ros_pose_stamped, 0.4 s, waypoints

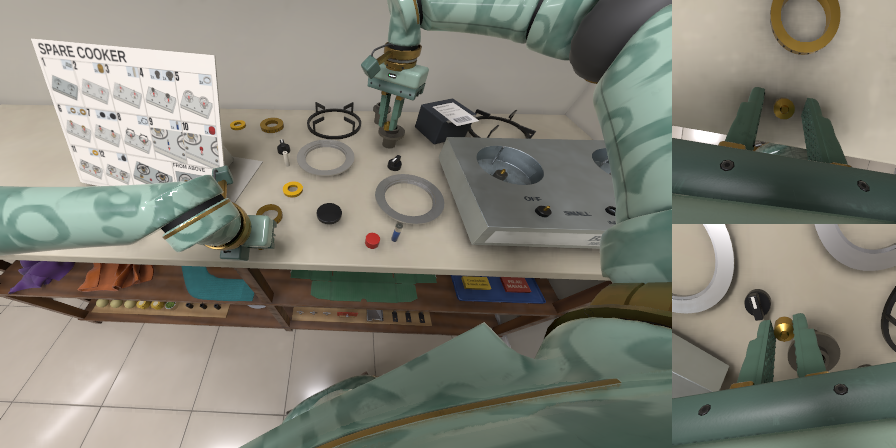R 613 -344 118, -1 1 -100, 87 50 0, 18. L 464 24 19, 36 -16 -92, -41 -91 0, 36. Base. Camera 178 -28 405, 55 -23 -80, -38 -93 0
right_pose: {position: {x: 0.6133, y: -0.3439, z: 0.1177}, orientation: {x: -0.500, y: -0.866, z: -0.002, w: 0.005}}
right_gripper: {position: 0.0181}
left_pose: {position: {x: 0.4642, y: 0.0242, z: 0.0188}, orientation: {x: 0.957, y: -0.206, z: 0.199, w: 0.043}}
left_gripper: {position: 0.0360}
base: {forward: 0.0000, left: 0.0000, turn_left: 0.000}

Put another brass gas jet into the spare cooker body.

right_pose: {position: {x: 0.6136, y: -0.3439, z: 0.1213}, orientation: {x: -0.500, y: -0.866, z: -0.002, w: 0.005}}
right_gripper: {position: 0.0078}
left_pose: {position: {x: 0.4651, y: 0.0231, z: 0.0246}, orientation: {x: 0.957, y: -0.204, z: 0.202, w: 0.043}}
left_gripper: {position: 0.0070}
